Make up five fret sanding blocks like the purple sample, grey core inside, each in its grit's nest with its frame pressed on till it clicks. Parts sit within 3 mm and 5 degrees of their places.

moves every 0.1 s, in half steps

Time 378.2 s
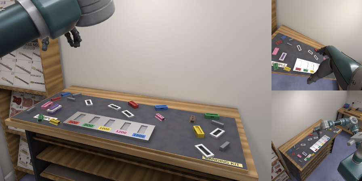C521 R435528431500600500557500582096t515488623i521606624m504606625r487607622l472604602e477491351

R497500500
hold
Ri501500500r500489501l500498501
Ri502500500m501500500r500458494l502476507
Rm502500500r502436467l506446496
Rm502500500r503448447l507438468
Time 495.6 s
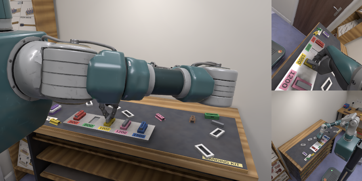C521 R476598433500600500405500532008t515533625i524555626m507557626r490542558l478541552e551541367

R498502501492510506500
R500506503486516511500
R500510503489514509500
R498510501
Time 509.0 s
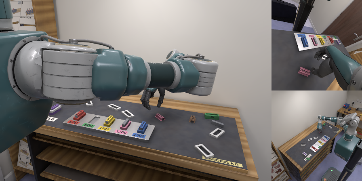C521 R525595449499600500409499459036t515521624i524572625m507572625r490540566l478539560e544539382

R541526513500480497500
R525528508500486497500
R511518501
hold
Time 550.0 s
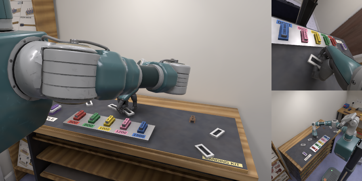C521 R494606457500600500417500444015t517525607i517567608m506544566r490541558l479540553e530545397

R496438483500514500500
R498456468500526500500m500501499r499501499l500501499
R499476454500540500500e552490437
R499492442500550500500e558496419
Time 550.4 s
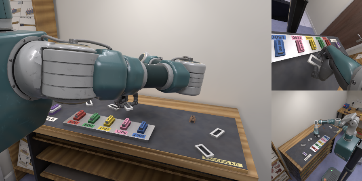C521 R494598450501600500407501464016t517525607i517567608m506545564r490542557l478541552e539542389

R498498434500556500500e558498407
R497500433501558502500e553496400
R497500433500560503500e546492398
R497502438500556503500e537490403
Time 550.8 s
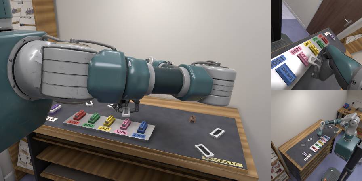C521 R494598436500600500400500505016t517525607i517567608m506545564r490542557l478541552e550540368

R497506446500550500500
R498510456500540500500
R498514468500528500500
R498512481498514501500
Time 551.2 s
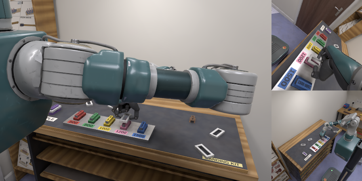C521 R494601428501600500405501530016t517525607i517567608m506545564r490542557l478541552e554539354

hold
R497500500500502500500
hold
hold
R499500498
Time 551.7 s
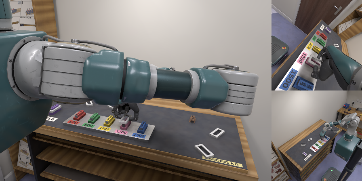C521 R493601428500600500405500532016t517525607i517567608m506545564r490542557l478541552e554539353

hold
hold
hold
R499500498
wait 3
R498502501489502506500
R498506501479502509500
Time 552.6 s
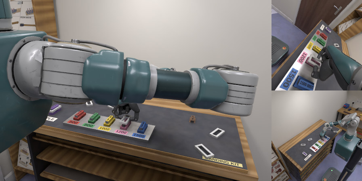C521 R494602427499600497405500532016t517525607i517567608m506545564r490542557l478541552e554539353

R497510503481502508500
R497510500490500503500
R496506495
R497502493502500499500
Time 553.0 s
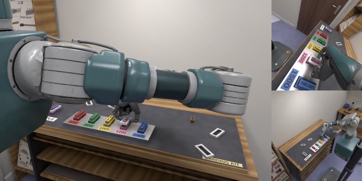C521 R494603427495599488405499532016t517525607i517567608m506545564r490542557l478541552e553541356

R495502494510500497500
R497506497521500494500
R497508497518502493500
R497508500510502497500
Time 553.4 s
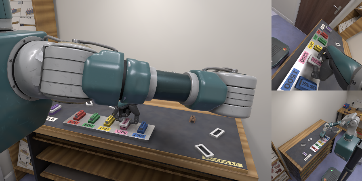C521 R494605427498600498406499533016t517525607i517567608m506545564r490542557l478541552e554541353

R497508500
R497508500
hold
hold
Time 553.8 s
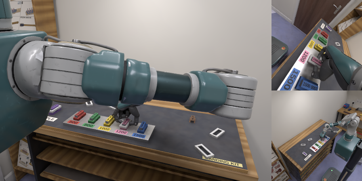C521 R494606427498600500406499533016t517525606i517567608m506545564r490542557l478541552e554541352

hold
Rt500501500i500497499
Rt501500500i500499500
R499498498t500499500i500501500
R499496498t500498500i500502500
R497494500500498497500t499497500i500502500
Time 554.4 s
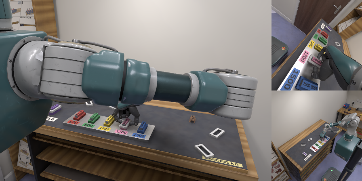C521 R494606427498600499406499533018t517524607i517569608m506545564r490542557l478541552e554541352

R496490498502496496500i500502500
R496488498502496499500
R496486498t500501500m500499504r500499504l500500502
Rt500501500m500500506l500500503
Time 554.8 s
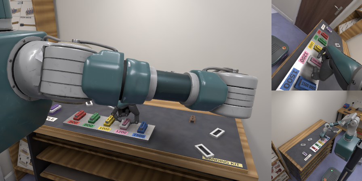C521 R493604427499600500405499531021t516522607i517571608m506544565r490542558l478541552e554540352

R499496498m500500506l500499504
Rm500500506r500500502
Rm500499504r500500502l501498504
Rt501503500i500496500m500499503r500499505l501498504
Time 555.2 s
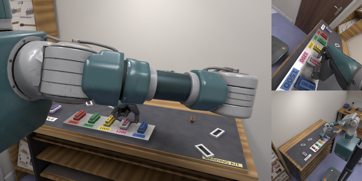C521 R494603427499600500405499531019t516523607i517571608m506544573r490541562l478540556e554540352

Rt501505500i500494500l501499503
hold
Ri500495500
hold
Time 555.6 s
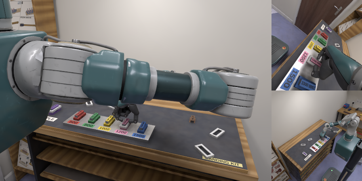C521 R494603427499600500405499531012t517528607i517565608m506543574r490540566l479539559e554540352

Rt500502499i500498499
Rt500502499
Rt500503500
Rt500500499i501497499r500500499
Rt500501500i500499500r500501500
Ri500498500
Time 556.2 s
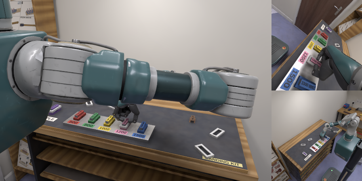C521 R494603427499600500405499531007t517530606i518561607m506543574r490540566l479539559e554540352

R497504500t500504499i500497499m500500498r500501498l500500498
R497510500t500500501i500501500m500501500r501500500l501500500
R497518500m500500501r500499500l500500501
R497524497l500500501e500502500
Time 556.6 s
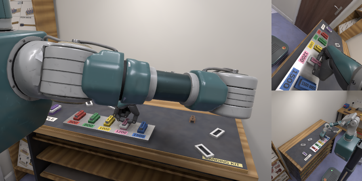C521 R494605427499600500405499531005t518532605i518560606m506544574r490540566l479539559e554541352

R497524497i499503502
Ri499504503
R497514497i499504504
R497506497t500498503
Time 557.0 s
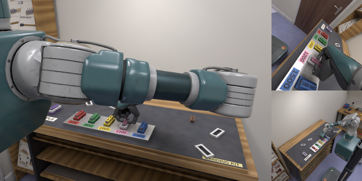C521 R494605427499600501405499531005t517532605i518561605m506543575r490540566l478539560e554540353

R497500497
R497494497t500497503i498505504
hold
Ri499504503
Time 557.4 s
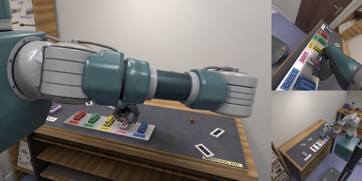C521 R494604427499600500405499531008t517531607i517564609m506543575r490540566l478539560e554540353

Rt500500499
Ri499502501
Rt500501499
hold
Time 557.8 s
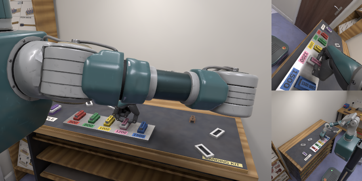C521 R494604427499600500405499531008t517531607i517564609m506543575r490540566l478539560e554540352

Rt500498500i499504500
Rt499492501i498510499
R497500500t499490500i498513499
Ri498511499
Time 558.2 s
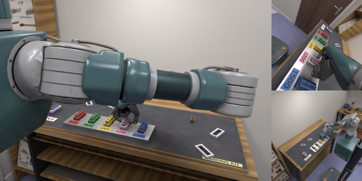C521 R494604427499600500405499531019t517525607i516573608m506543575r490540566l478539560e554540352

Rt500497499i500501499
Ri501497500
Ri501495500
hold
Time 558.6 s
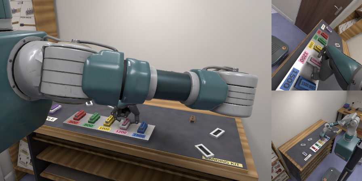C521 R494604427499600500405499531022t517521606i517574608m506543575r490540566l478539560e554540353

hold
R496504498
R496508498
R499510498
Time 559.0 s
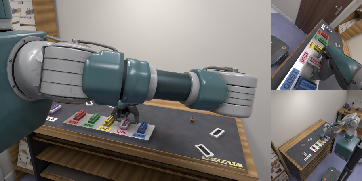C521 R493605427499600500405499531021t517521606i517572608m506543575r490540566l478539560e554540353

R499510498
hold
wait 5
R497498500
hold
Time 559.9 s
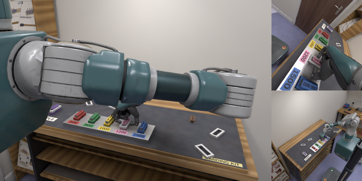C521 R493606427499600500405499531021t517521606i517572608m506543575r490540566l478539560e554541353

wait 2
Rt500502500i500495500
hold
Rt500503500i500495500
Rt501503500i501495500
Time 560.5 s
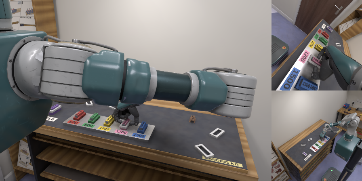C521 R493606427499600500405499531017t517524606i517568608m506543575r490540566l478539560e554541353

Rt500499500i500499499
Rt500501499i501497498m500500499r500501499
Rt500505498i501494497m500500497r500500497l501500497
Rt500508498i501493497
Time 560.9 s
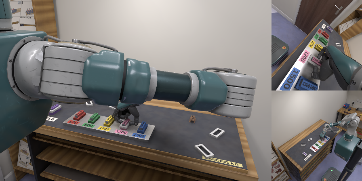C521 R493606427499600500405499531016t517524606i518567607m506543573r490540564l479539558e554541353

R496498498m500500497r500500497
R496494498t500507498i501492497m500500497r500500497l501501497
Rm500500497
R497494500m500500497r500500497
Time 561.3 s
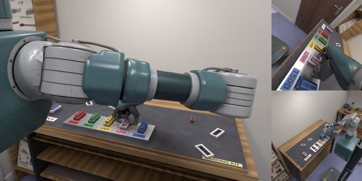C521 R493606427500600500405500531015t517525607i517567608m507543569r490540561l479540555e554541353

Rm500500497r500501497l500500498
hold
Rm500500497r500501497l500500498
R497502500t500503499i501495499m500500499r500500499l500500499
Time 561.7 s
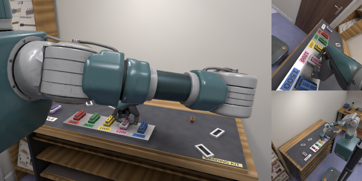C521 R493605427500600500405500531015t517525607i517567608m507543566r490541558l479540553e554540353

R497506500t500499500i500499500m500500501r500499501l500500501
R496506498i500501500m500500502
Rt500498500i500502500
Rt500498500i500503500
R499498498t499497500i499503500
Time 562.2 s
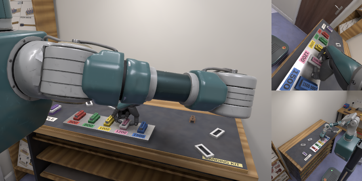C521 R493606427499600500405499531018t517523607i517569608m507543567r490540559l478540554e554541353

R499482498t499493500i499507500m500500503r500500502l501500502
R499458498t499496500i499505499m500500505l500500503
R503454495502498499500m500500505r500501504l500500503
R518470488500494497500m500500504r500501504l500500503
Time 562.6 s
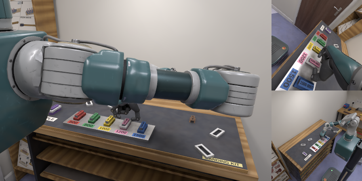C521 R494600427500600501405500531026t516518607i516575608m507543572r490540561l478540556e555539352

R538486477499488498500
R559492468500482500500r500500502
R573494459500478500500r500500502l500500501
R582496452500476500500e505482452
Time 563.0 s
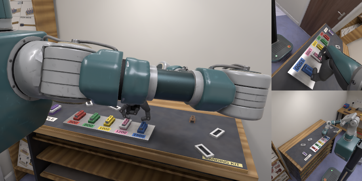C521 R505598421500600501402500519026t516518607i516575607m507543574r490540565l478540558e556537344

R586496451500474500500e503482459
R588496452499474498500l501499501
R586498454499474498500
R586500451499474498500
